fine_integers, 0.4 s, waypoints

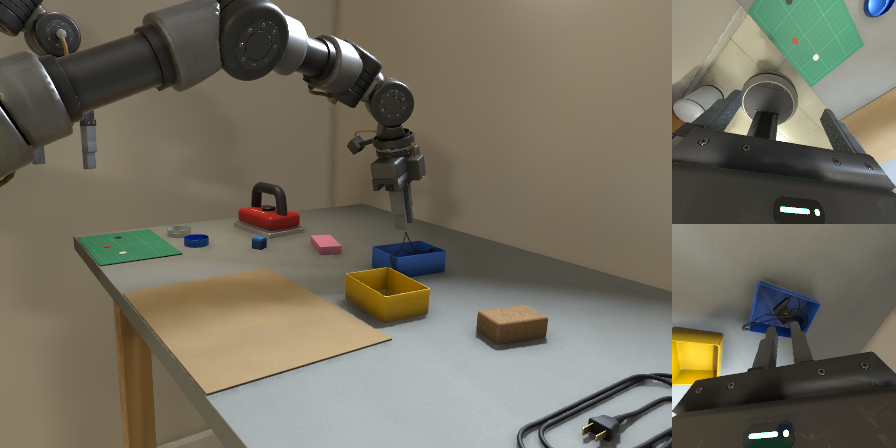R 653 -614 946, 21 -12 -97, 97 -11 22, 20. L 455 -41 1032, 0 0 -100, 0 -100 0, 110. Camera -254 -838 1153, 91 35 -23, 37 -93 3
65314,-61415,94647,21827,19193,1087,1955,45548,-4092,103232,-31409,5,27,11000

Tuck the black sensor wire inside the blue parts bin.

63643,-60514,93867,12250,26864,-310,1954,45526,-4062,103258,-31414,5,17,11000
